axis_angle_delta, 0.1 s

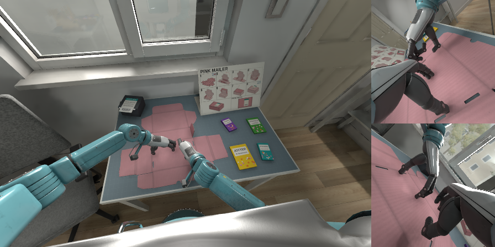R 429 -51 37, 41 0 -91, 85 35 39, 27, tips 16 18 107, 16 76 108, 6 43 74. L 453 55 16, 2 0 -100, -10 99 -1, 83, tips 15 2 124, 21 -96 125, 5 -96 125. Base. Camera 134 -11 653, 60 -9 -80, -15 -99 0

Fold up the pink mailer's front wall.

right position: 0.0 0.0 0.0; rotation: 0.91 -0.41 0.04 0.1; gripper: 2.6; thumb: 0.0 0.0 0.0; index: 0.0 0.0 0.0; middle: 0.0 0.0 0.0
left position: -0.6 0.5 -1.2; rotation: 0.87 0.43 -0.23 3.0; gripper: 7.9; thumb: 0.0 0.0 0.0; index: 0.0 0.0 0.0; middle: 0.3 0.8 0.2
